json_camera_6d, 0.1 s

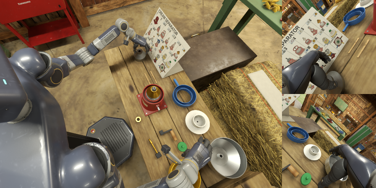R 244 250 596, 21 24 95, 77 -64 -1, 96, tips 15 -12 123, 21 106 124, 4 106 125, -13 107 122, -28 104 102. L 0 -314 944, 1 40 92, -100 -3 2, 68, tips 15 -5 125, 23 -88 126, 7 -88 125, -10 -41 66, -22 -39 59. Base. Camera 864, -1 -40 -92
{"right": {"position": [0.244, 0.250, 0.596], "rotation": [-0.605, -0.727, 0.325, 0.767, -0.641, -0.008], "gripper": 0.096, "thumb": [0.015, -0.012, 0.123], "index": [0.021, 0.106, 0.124], "middle": [0.004, 0.106, 0.125], "ring": [-0.013, 0.107, 0.122], "little": [-0.028, 0.104, 0.102]}, "left": {"position": [0.000, -0.314, 0.944], "rotation": [-0.033, 0.916, -0.400, -0.999, -0.026, 0.022], "gripper": 0.068, "thumb": [0.015, -0.005, 0.125], "index": [0.023, -0.088, 0.126], "middle": [0.007, -0.088, 0.125], "ring": [-0.010, -0.041, 0.066], "little": [-0.022, -0.039, 0.059]}, "base": [0.000, 0.000, 0.000]}

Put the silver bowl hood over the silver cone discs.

{"right": {"position": [0.244, 0.250, 0.596], "rotation": [-0.605, -0.727, 0.325, 0.767, -0.641, -0.008], "gripper": 0.096, "thumb": [0.015, -0.012, 0.123], "index": [0.021, 0.106, 0.124], "middle": [0.004, 0.106, 0.125], "ring": [-0.013, 0.107, 0.122], "little": [-0.028, 0.104, 0.102]}, "left": {"position": [-0.008, -0.342, 0.974], "rotation": [0.019, 0.921, -0.390, -1.000, 0.022, 0.002], "gripper": 0.068, "thumb": [0.015, -0.005, 0.125], "index": [0.023, -0.088, 0.126], "middle": [0.006, -0.088, 0.126], "ring": [-0.010, -0.040, 0.065], "little": [-0.021, -0.040, 0.059]}, "base": [0.000, 0.000, 0.000]}
